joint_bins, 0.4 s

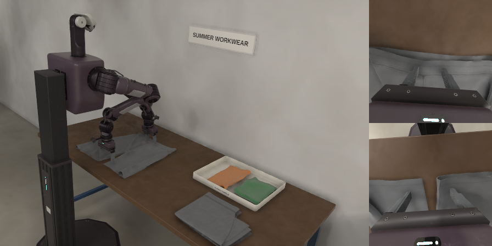R joints 73 3 -133 111 -53 -31 13, 197 -33 821, 0 0 -100, -2 100 0, 101. L joints 73 -10 -127 41 -49 1 -27, 574 -19 823, 21 0 -98, 3 -100 0, 59. Torso joints 853. Base. Camera -808 -1480 1757, 71 60 -36, 67 -74 8

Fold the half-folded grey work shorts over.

127 128 127 126 129 128 127 233 125 126 127 123 129 129 126 137 128 128 128 128
